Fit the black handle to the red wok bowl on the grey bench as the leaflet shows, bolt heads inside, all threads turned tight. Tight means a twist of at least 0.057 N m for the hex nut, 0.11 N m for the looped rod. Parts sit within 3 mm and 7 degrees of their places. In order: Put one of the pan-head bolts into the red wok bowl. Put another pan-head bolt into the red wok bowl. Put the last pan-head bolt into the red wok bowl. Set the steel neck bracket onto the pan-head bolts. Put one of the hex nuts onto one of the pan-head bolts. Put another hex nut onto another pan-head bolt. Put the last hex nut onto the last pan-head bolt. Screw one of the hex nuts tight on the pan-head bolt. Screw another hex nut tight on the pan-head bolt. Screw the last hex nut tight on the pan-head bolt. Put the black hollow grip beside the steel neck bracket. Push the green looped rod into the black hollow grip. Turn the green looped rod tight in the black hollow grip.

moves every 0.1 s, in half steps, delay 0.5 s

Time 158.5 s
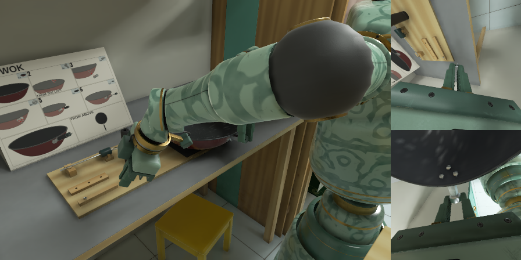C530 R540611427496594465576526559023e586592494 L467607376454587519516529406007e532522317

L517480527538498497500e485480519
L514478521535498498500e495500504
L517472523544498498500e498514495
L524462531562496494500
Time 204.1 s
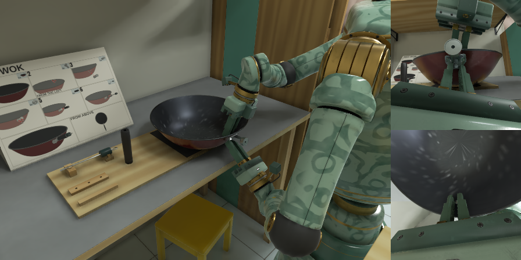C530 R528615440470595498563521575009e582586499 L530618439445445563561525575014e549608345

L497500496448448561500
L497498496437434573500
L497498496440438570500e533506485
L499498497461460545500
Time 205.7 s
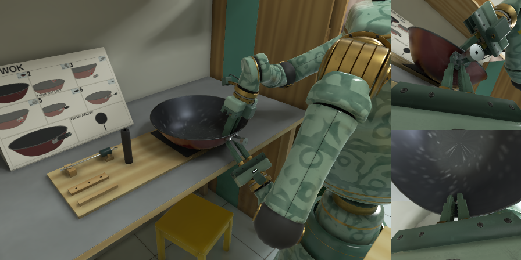C530 R528615440470595498562521575009e582586499 L531618439446444563584466542008e543607348

L500500500490490511510
L504500502525526470505
L504500505551552441500
L503498504563564427500e460492520
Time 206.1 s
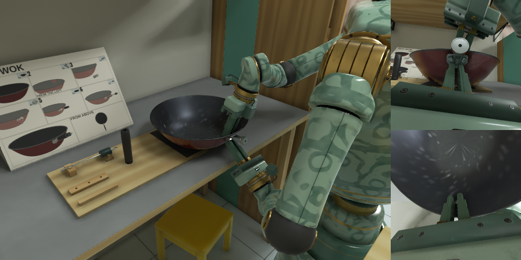C530 R528615440470595498562521575009e582586499 L530618439446445563565520573007e548608345

L504498502560562430500
L504498502537540456500
L502500501510510489488
L498500499476474528500
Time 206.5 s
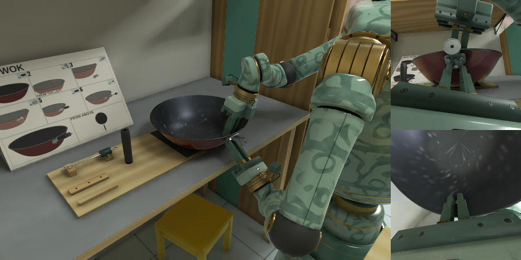C530 R528615440470595498563521575009e582586499 L530618439446445563567517572017e549608345

L496500498449448559500
L497498496437436573500e532506483
L497498496440438570500
L499498497462460546500
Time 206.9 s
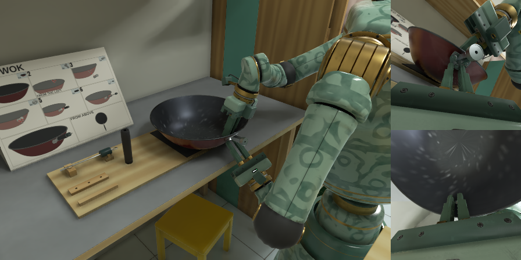C530 R528615440470595498562521575009e582586499 L531618439446445563584466542008e543607348

L500500500489490512510
L503500504524526472505
L504500505552552439500
L503500504563564427500e458492519
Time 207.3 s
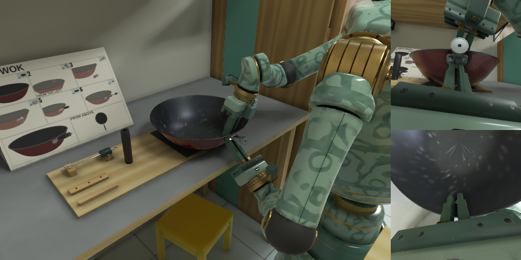C530 R528615440470595498562521575009e582586499 L530618439446445563565520573007e548608345

L504498502560562430500
L502498501537540456500
L502498501510510489488
L500500500476476528500
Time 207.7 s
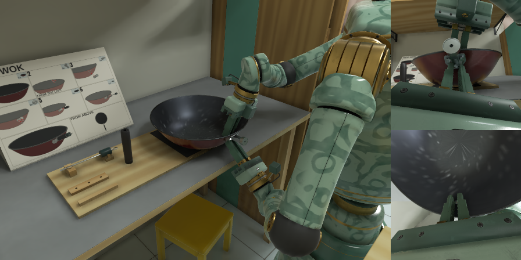C530 R528615440470595498563521575009e582586499 L530618439446444563567517572012e549608345

L496500498449448559500
L497498496437434573500e533506484
L497498496440436570500
L499498497463462544500
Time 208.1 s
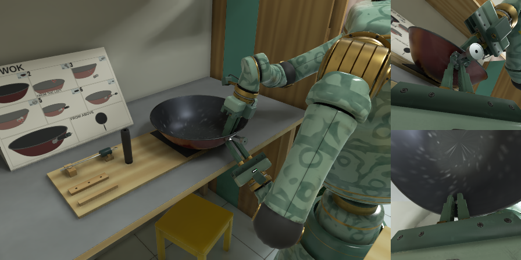C530 R528615440470595498562521575009e582586499 L531618439446445563584466542008e543607348

L500500500484486517510
L500500500496498503505
hold
hold
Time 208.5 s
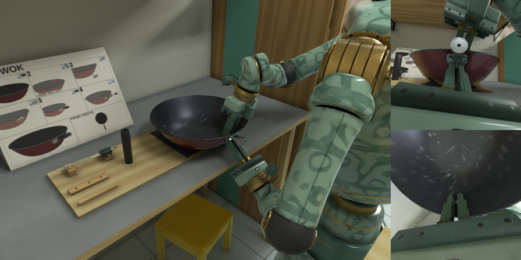C530 R528615440470595498562521575009e582586499 L530618439445445563564520574007e548608345

L502498501
hold
hold
hold
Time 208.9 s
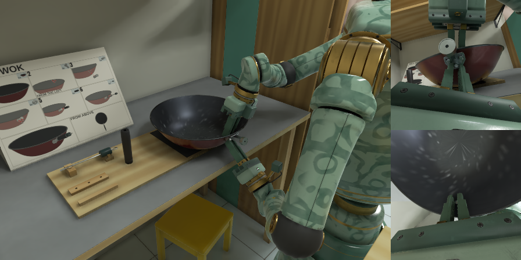C530 R528615440470595498563521575009e582586499 L530618439446445563552537577012e550608344

hold
hold
hold
hold
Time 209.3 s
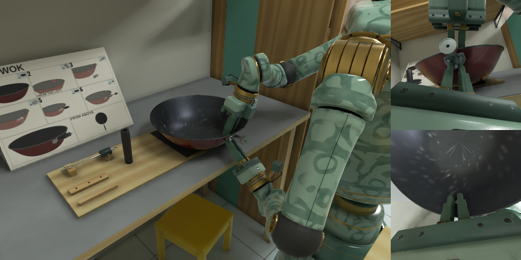C530 R528615440470595498562521575009e582586499 L530618439446445563552537577012e550608344

L499498502
hold
L499498502
L499498502
hold
L500500500
hold
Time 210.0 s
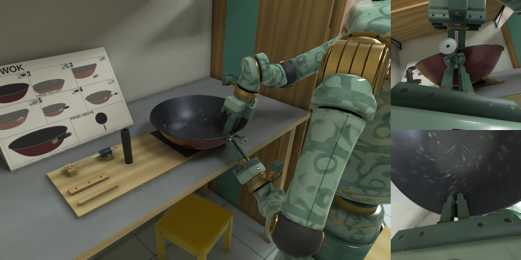C530 R528615440470595498562521575009e582586499 L530618439446445563552537577012e550608344

hold
hold
hold
hold
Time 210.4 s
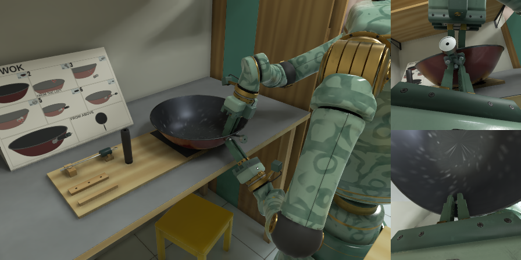C530 R528615440470595498562521575009e582586499 L530618439446445563552537577012e550608344

L504498500527528469500
L506498501553554438500
L505498503564564425500
L505498503561562431500e463492519
L502498501538540457500
L500498500508510489488
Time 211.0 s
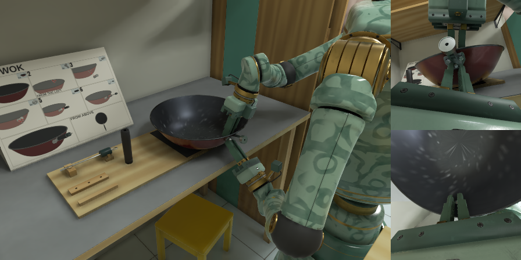C530 R528615440470595498562521575009e582586499 L530618439446445563552537577012e550608344

L498498499475474530500
L496498498448448561500
L497498496437436573500
L497498496440438570500e534506486
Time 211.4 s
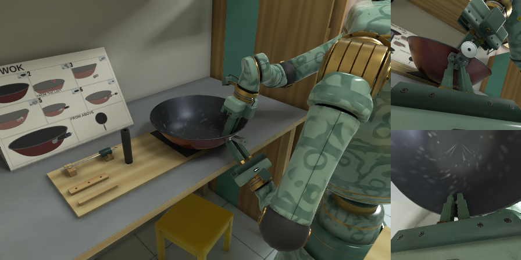C530 R528615440470595498562521575009e582586499 L531618439445445563583473549012e544607347

L499498497463460544500
L501498498490488511510
L502500501524524472505
L503500504551552441500
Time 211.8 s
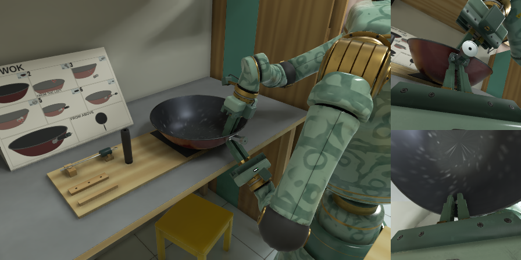C530 R528615440470595498562521575009e582586499 L531618439446444563581484556007e546607346

L504500505563564427500e458494519
L505498503561562431500
L502498501538540457500
L502498501510510489488
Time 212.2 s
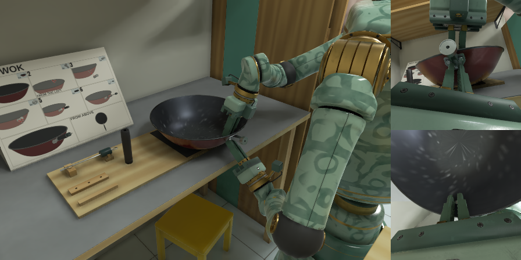C530 R528615440470595498563521575009e582586499 L530617439445445563553535577018e551608344

L500500500475474530500
L498500499448448561500
L497498496437436573500e532504483
L497498496440438568500
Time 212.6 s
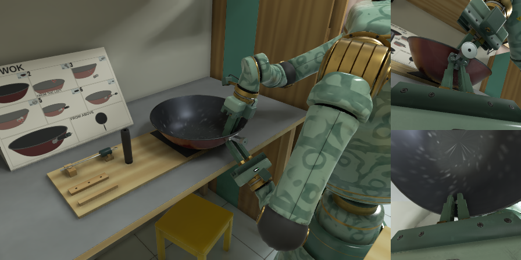C530 R528615440470595498562521575009e582586499 L531618439445445563583473549012e544607347

L497498496462460543500
L500500500490490511510
L501500503524526472505
L503500504551552441500
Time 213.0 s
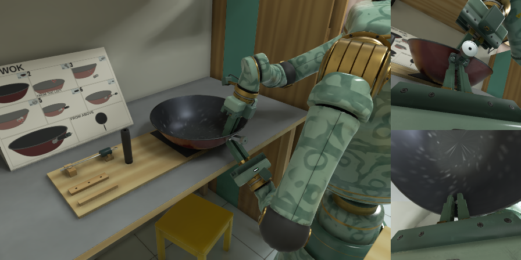C530 R528615440470595498562521575009e582586499 L530618439446444563578494562007e546608346

L505498503563564427500e460494520
L505498503561562431500
L501498503538538457500
L500500500510510489488
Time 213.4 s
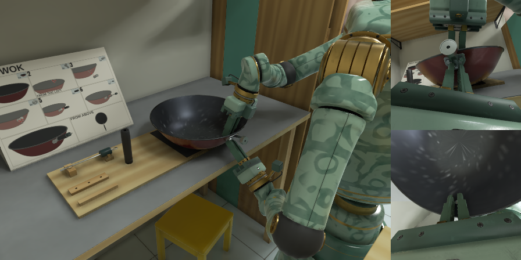C530 R528615440470595498563521575009e582586499 L530617438445445563553536577009e551608344

L500500500475476530500
L497500496449448559500
L497498496437434573500e533506484
L497498496439438569500
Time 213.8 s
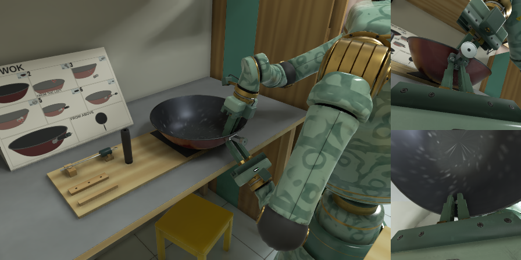C530 R528615440470595498562521575009e582586499 L531618439445445563583474549012e544607347

L499498497462460543500
L501498498490490511510
L502500501527526471505
L503500504551552441500
